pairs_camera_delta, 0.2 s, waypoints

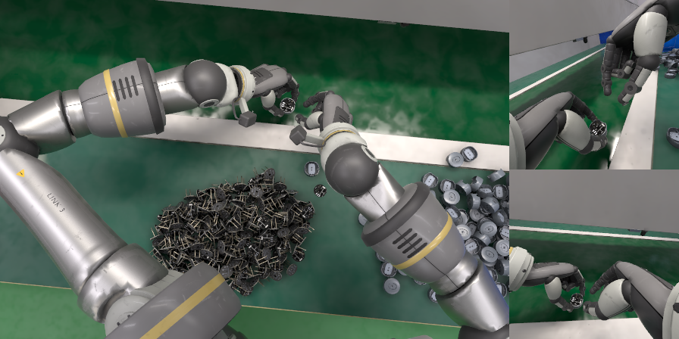R 86 -101 871, -50 -7 87, 48 -85 21, 6, tips 12 27 105, 12 55 106, 5 37 62, -8 34 55, -18 33 50. L 60 -121 933, 37 44 82, -69 72 -7, 14, tips 12 -21 105, 13 -58 105, 5 -38 53, -8 -36 47, -18 -35 43. Camera 946, 0 -16 -99

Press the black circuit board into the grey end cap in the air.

R: position x=+19 y=+22 z=-20 rotation rx=-0.1 ry=+0.1 rz=-0.1 grip=-1 thumb thumb_x=+0 thumb_y=-1 thumb_z=+0 index index_x=+0 index_y=-2 index_z=+0 middle middle_x=+0 middle_y=+0 middle_z=+0 ring ring_x=+0 ring_y=+0 ring_z=+0 little little_x=+0 little_y=+0 little_z=+0 | L: position x=+1 y=-11 z=+19 rotation rx=-1.0 ry=+0.4 rz=-3.9 grip=-14 thumb thumb_x=+0 thumb_y=-10 thumb_z=-2 index index_x=+1 index_y=+10 index_z=-3 middle middle_x=+0 middle_y=+0 middle_z=+0 ring ring_x=+0 ring_y=+0 ring_z=+0 little little_x=+0 little_y=+0 little_z=+0
